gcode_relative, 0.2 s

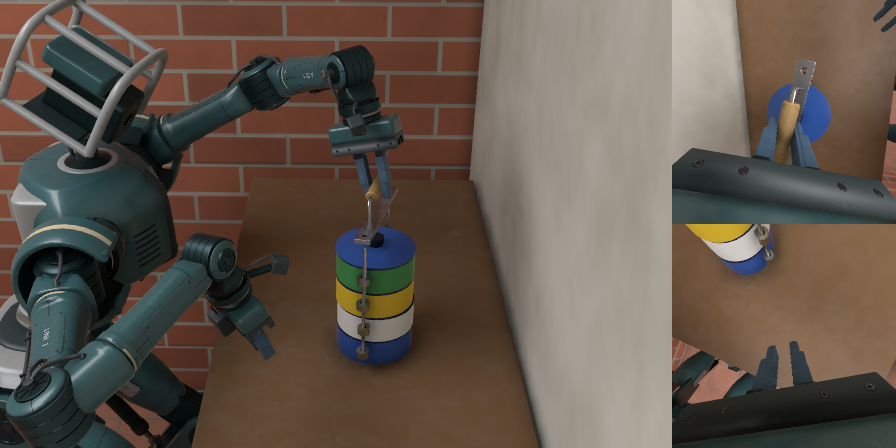R 344 -247 919, 30 22 -93, 59 -81 0, 18. L 524 -57 1096, 23 -21 -95, -93 25 -28, 19. Base. Camera 490 -1352 1775, -2 87 -50, 100 3 0

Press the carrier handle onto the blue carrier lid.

T2 G91 G1 X0.1 Y-0.2 Z-2.7 A0.2 B0.3 C0.0 S0.0
